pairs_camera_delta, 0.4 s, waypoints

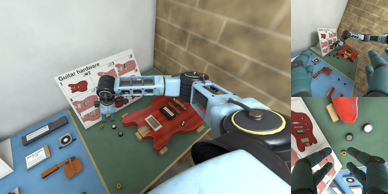R -187 88 667, -21 56 80, 22 83 -52, 30, tips 19 -23 131, 19 23 131, -19 23 131, -19 -23 131. L -470 246 189, 51 -55 66, 82 9 -57, 112, tips 19 66 131, 19 -66 131, -19 -66 131, -19 66 131. Base. Head -38 49. Camera 664, 0 -66 -75

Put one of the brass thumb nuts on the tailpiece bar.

R: position x=-63 y=+22 z=-11 rotation rx=-6.9 ry=-1.5 rz=-10.7 grip=-1 thumb thumb_x=+0 thumb_y=+1 thumb_z=+0 middle middle_x=+0 middle_y=+0 middle_z=+0 ring ring_x=+0 ring_y=+0 ring_z=+0 | L: position x=+0 y=+0 z=+0 rotation rx=+0.0 ry=+0.1 rz=+0.0 | base forward=+0 left=+0 turn_left=+0.0
